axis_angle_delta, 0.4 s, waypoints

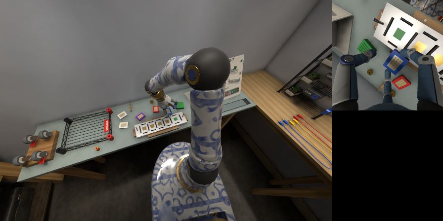R 442 47 72, 7 -39 -92, -15 90 -40, 63, tips 0 -38 147, 34 21 147, -34 21 147. Base. Camera 12 140 673, 57 -9 -81, -15 -99 0

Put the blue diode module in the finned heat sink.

position: -6.1 1.6 0.6; rotation: 0.10 0.70 0.71 0.7; gripper: 4.8; thumb: 0.0 0.0 0.0; index: -0.4 -0.2 -0.1; middle: 0.5 -0.2 -0.1
base: 0.0 0.0 0.0
